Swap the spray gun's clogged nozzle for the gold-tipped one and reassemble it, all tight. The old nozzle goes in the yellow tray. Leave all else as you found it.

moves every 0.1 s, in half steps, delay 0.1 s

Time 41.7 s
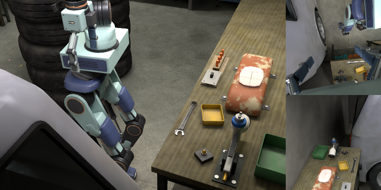C538 R452641480500600500526500597138e452547565

hold
B504497500
B513490500
B524482500
B532477500
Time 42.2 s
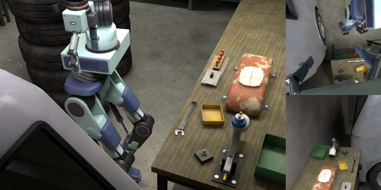C538 R455641476500600500526500597138e456547560

B533476500
B527480500
B515489500
hold
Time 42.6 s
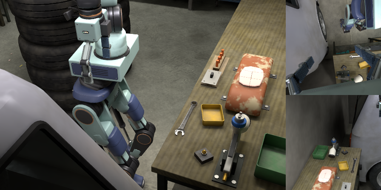C538 R465642464500600501526499597138e464547549

hold
hold
hold
hold
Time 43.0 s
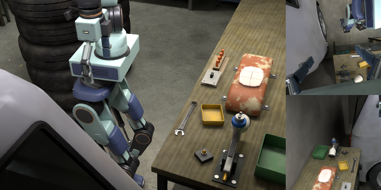C538 R464641465500600500526499597138e464547549

hold
R517504498500516500460
R538508494500532500460
R567516489500538500460
R588520485500540500460
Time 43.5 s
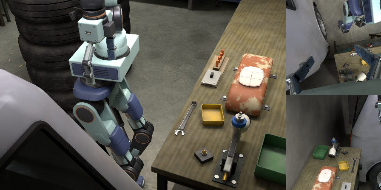C538 R470642464500600500541500591126e465547547

R601522484500540500460
R604522484499538499460
R604524484499538499468
R601522484499538499500
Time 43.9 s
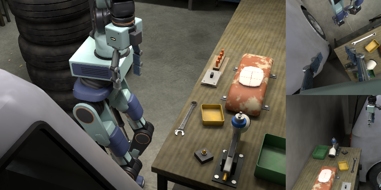C538 R491647461500600500566500575070e468548539

R602522483499540499500
R602524483500540497500
R604524484500540497500
R604522484499540499500
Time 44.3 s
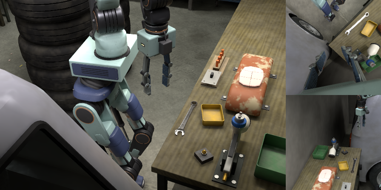C538 R514653457500600501585500553060e475551527

R602522483499538499500
R602524483499538499500
R602524483499540499500
R602522483499540499500e552534456
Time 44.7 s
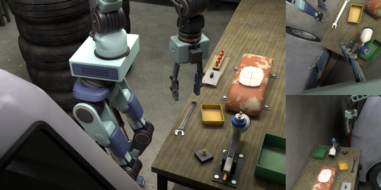C538 R536658454499600501597501526060e487557516

R601522484497538497500
R602522483499540496500
R601522484500538497500
R594522485499538499500
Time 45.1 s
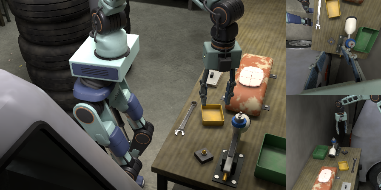C538 R559663450500600500600500497060e501567508

R575518489499540499500
R548510493499536499500
R523504495499522499500
R507502499499508499500
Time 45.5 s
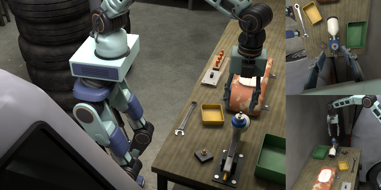C538 R573666448499600500595501470060e510574505

R500498500
hold
hold
hold
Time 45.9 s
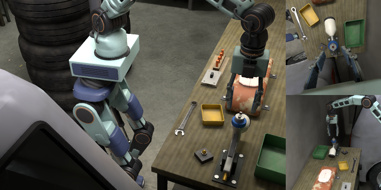C538 R573666448500600500595500469060e510574506

R500500500500522500500
R500502500500548500500
R501502501500570500500
R501502504501584499500
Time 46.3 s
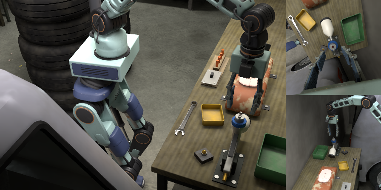C538 R573666448500600500580500440060e511574507

R500502503501590499500
R500502503500592500500
R501502501500592500500e510500513
R503502503500590500500
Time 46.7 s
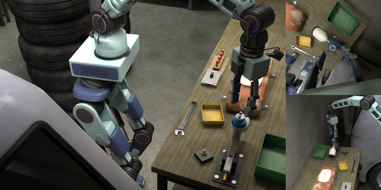C538 R574667449500600500525500403060e514574510

R501502501500592500500
R501502501500590500500
R500502503500576500500
R500502503500558500500
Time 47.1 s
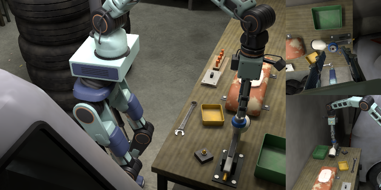C538 R574667449500600500461500408060e517574513

R501500501500532500500
R500500500500510500500
hold
hold
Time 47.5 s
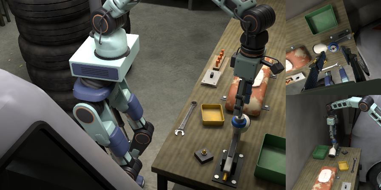C538 R574667450500600500448500415060e518574514

R500510500500504500500
R500524500500510500500
R500538500500512500500
R500544500500510500500
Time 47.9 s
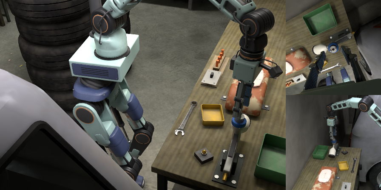C538 R574672450500600500443500418060e519576514

R500544500499506501500
R500538500
R500530500
R500520500
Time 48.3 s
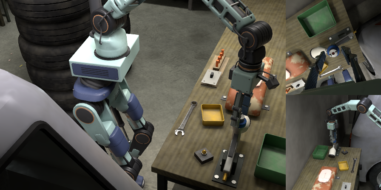C538 R574680450499600500441499419060e521578513

R500510500
hold
R500500500
R500500500500500500460
R500500500500500500460
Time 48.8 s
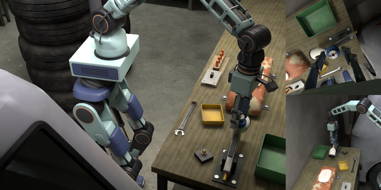C538 R574682450500600500441499419060e521578513

R500500500500500500460
R500500500500500500460
R500500500500500500490
R500500500500500500490
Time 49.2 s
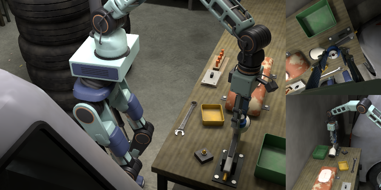C538 R574682450500600500441499419045e521578513

R500500500500500500490
hold
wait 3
R500500500500474500500
R500500500500442500500e483494485
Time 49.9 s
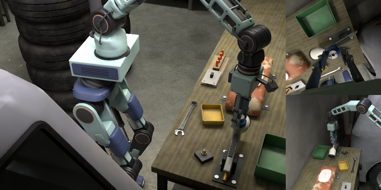C538 R574682450500600500446499416045e521578512

R500500500500414500500
R500500500500398500500
R500500500500390500500
R500500500500390500500
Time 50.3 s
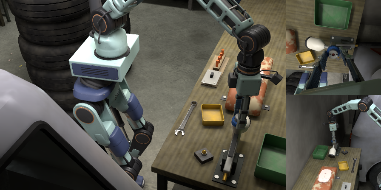C538 R574681450500600500516500401045e517577508

R500500500499390501500
R500500500499388501500
R500500500499388501500
R500500500499392501500e478502477
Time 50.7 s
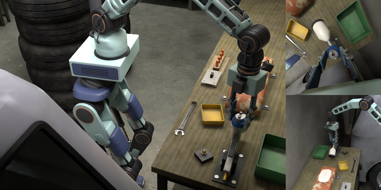C538 R574681450500600500584500445045e513577504

R500500500500392503500
R500500500501390501500
R500500500501388501500
R499500501500390503500
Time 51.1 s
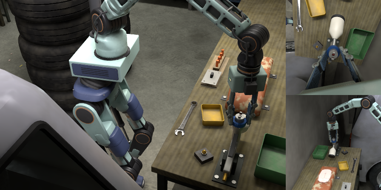C538 R574681450501600500597499523045e509578500

R499500501500390503500
R497500500500392503500
R497500500498390504500e482510476
R497500500498390504500
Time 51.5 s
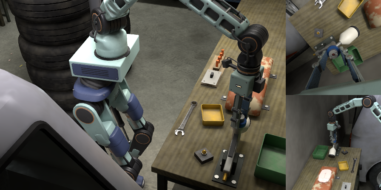C538 R574681450501600500548499588045e504579495

R497500500498390504500
R497500500497388503500
R497500500497392503500
R497500500497390503500
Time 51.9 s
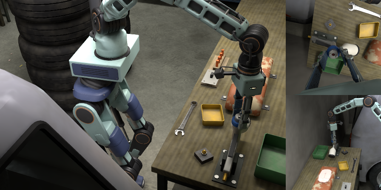C538 R574681450500600501468499595045e501581490

R499500499497392503500
R497500497499390501500e481514477
R497500497499388501500
R497500497499390501500
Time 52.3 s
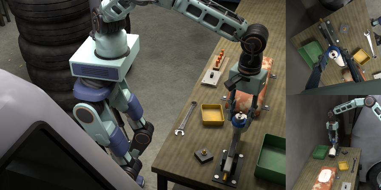C538 R574681450500600500409500541045e498584486

R497500497500392500500
R497502497500390500500
R497502497499388501500e484522477
R497502497499392501500
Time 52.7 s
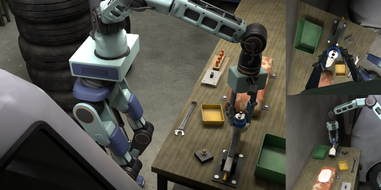C538 R574681450500600500408500461045e495588481

R497502497499408501500
R499502499499430501500
R500502497499460501500
R500502497499486501500
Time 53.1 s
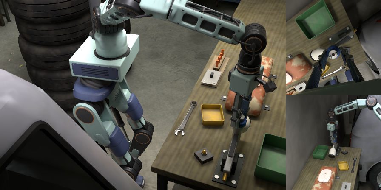C538 R574681450501600500440500420045e493591479

hold
hold
R499502499499502501512
hold
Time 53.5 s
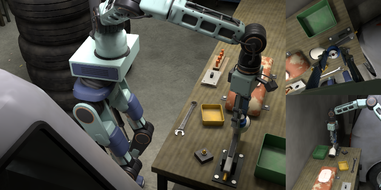C538 R574681450501600500441500419045e493591479

hold
hold
R501500501500504500500
R500500500500528500500
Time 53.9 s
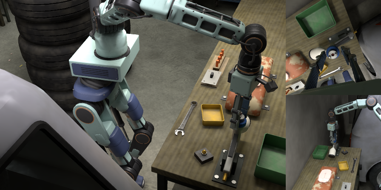C538 R574681450500600500440500420057e493591479

R501500499500556500500
R501498501500582500500
R500500500500600500500e510484516
R500500500499606499500
